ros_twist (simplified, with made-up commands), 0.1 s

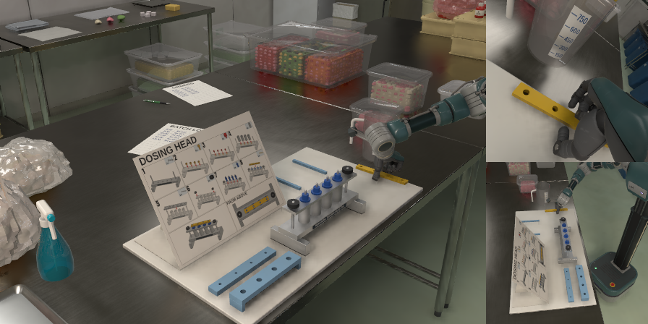R 344 -463 8, 7 -8 -99, -46 -89 3, 20, tips 17 22 106, 17 71 108, 6 44 74, -10 40 66, -22 39 59. Base. Camera 412 1161 861, 21 -87 -45, -97 -23 -1

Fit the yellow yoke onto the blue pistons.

twist: {linear: {x: 0.000, y: 0.000, z: 0.000}, angular: {x: 0.00, y: 0.00, z: 0.00}}
gripper: {position: 0.018}
thumb: {thumb_x: 0.003, thumb_y: 0.022, thumb_z: 0.003}
index: {index_x: 0.001, index_y: -0.029, index_z: 0.000}
middle: {middle_x: 0.000, middle_y: 0.000, middle_z: 0.000}
ring: {ring_x: 0.000, ring_y: 0.000, ring_z: 0.000}
little: {little_x: 0.000, little_y: 0.000, little_z: 0.000}
cmd_vel: {linear: {x: 0.000, y: 0.000}, angular: {z: 0.00}}
